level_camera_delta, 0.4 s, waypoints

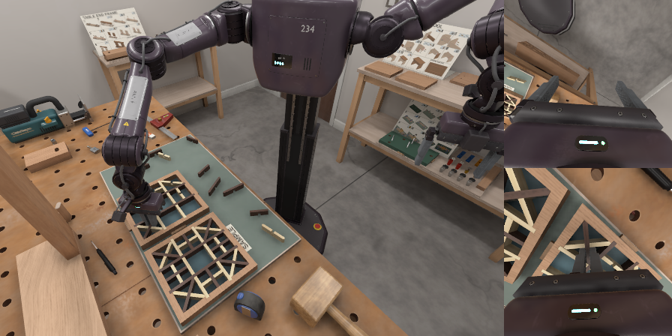R -324 663 473, -2 100 0, -99 -1 12, 7. L 443 411 441, 0 100 0, 92 0 -38, 110. Base. Camera 702, -1 68 73, 100 2 0

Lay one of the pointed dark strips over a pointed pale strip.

R500501500499500499515 L500500500500500500500 B500500500
